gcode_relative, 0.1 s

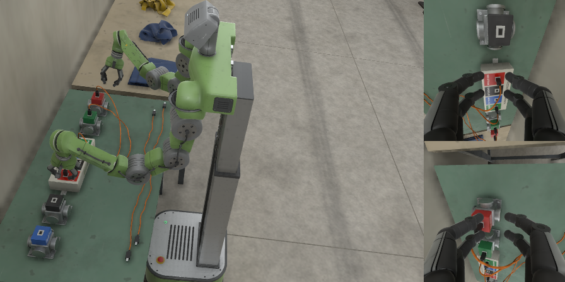R 517 -497 164, 22 21 -95, -97 -1 -22, 36, tips 18 -26 147, 18 26 147, -18 26 147, -18 -26 147. L 557 201 191, 17 -25 -95, 98 -2 18, 36, tips 18 26 147, 18 -26 147, -18 -26 146, -18 26 146. Base. Camera 73 1338 1502, -6 -73 -68, -99 -3 12

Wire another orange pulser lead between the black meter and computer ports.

T1 G91 G1 X-9.1 Y0.5 Z0.1 A-3.7 B-2.1 C0.4 S35.8
T2 G91 G1 X-13.9 Y13.3 Z8.3 A4.0 B-2.6 C-0.4 S36.3
